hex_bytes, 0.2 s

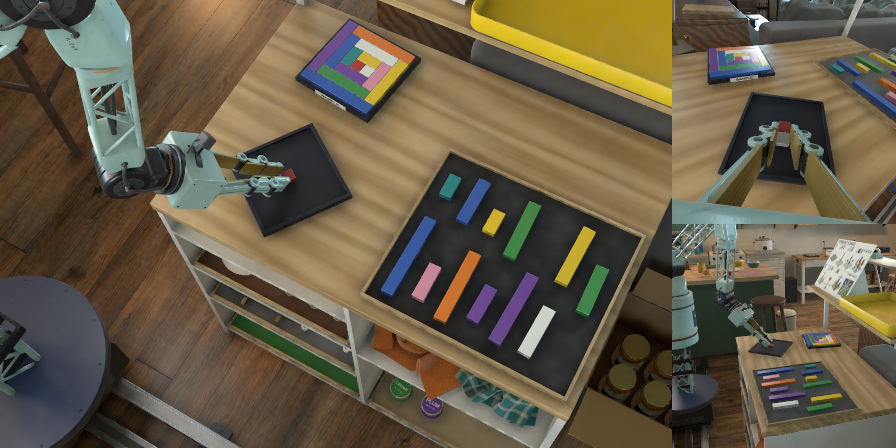R -237 1472 848, 66 69 31, 42 0 -91, 23. Base. Camera 2293, -7 89 45, 100 8 0

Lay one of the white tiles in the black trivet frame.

800800800800800800C87800800800
